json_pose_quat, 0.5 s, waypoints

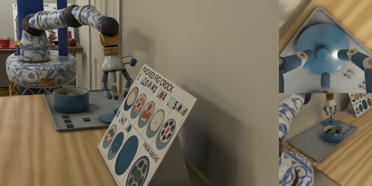R 719 248 897, 19 8 -98, 19 -98 -4, 48, tips 0 -32 147, 28 16 147, -27 16 147. Base. Camera 2337 -143 1341, -93 27 -25, 28 96 1
{"arm": {"position": [0.719, 0.248, 0.897], "rotation": [0.029, -0.990, -0.093, -0.100], "gripper": 0.048, "thumb": [0.000, -0.032, 0.147], "index": [0.028, 0.016, 0.147], "middle": [-0.027, 0.016, 0.147]}, "base": [0.000, 0.000, 0.000]}

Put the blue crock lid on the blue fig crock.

{"arm": {"position": [0.719, 0.249, 0.842], "rotation": [0.031, -0.989, -0.093, -0.107], "gripper": 0.047}}
